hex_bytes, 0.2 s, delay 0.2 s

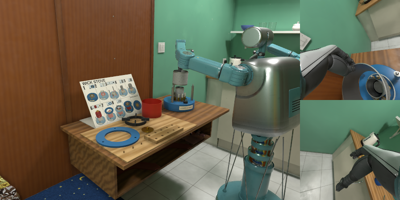R 888 255 1854, 0 100 0, -13 0 99, 96, tips 15 -12 123, 21 106 124, 4 106 125. L 240 250 1658, 1 100 -3, -6 -3 -100, 0, tips 15 -41 123, 23 -51 125, 6 -51 124. Base. Camera 538, 0 29 96, 100 -2 0

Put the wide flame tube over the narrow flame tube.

800800800800800800000800800800800800800800800800801804805800800800FEF800800800800800800800800800800800800
